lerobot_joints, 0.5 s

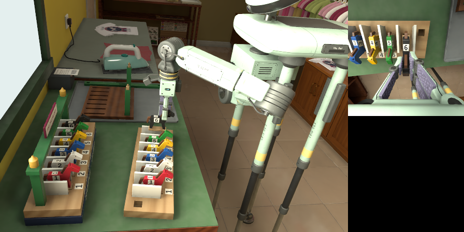R joints -90 110 64 122 59 100 -29, 549 132 991, 0 0 -100, -20 -98 0, 14. Torso joints 603. Base. Camera 756 1027 1524, -23 -83 -50, -97 20 10
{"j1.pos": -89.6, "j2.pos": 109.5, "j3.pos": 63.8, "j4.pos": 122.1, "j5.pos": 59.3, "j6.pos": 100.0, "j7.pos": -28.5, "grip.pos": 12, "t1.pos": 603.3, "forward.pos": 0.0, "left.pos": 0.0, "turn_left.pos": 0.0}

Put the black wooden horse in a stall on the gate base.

{"j1.pos": -89.8, "j2.pos": 106.5, "j3.pos": 69.1, "j4.pos": 126.5, "j5.pos": 64.3, "j6.pos": 96.1, "j7.pos": -29.7, "grip.pos": 5, "t1.pos": 603.3, "forward.pos": -0.1, "left.pos": 0.0, "turn_left.pos": 0.0}
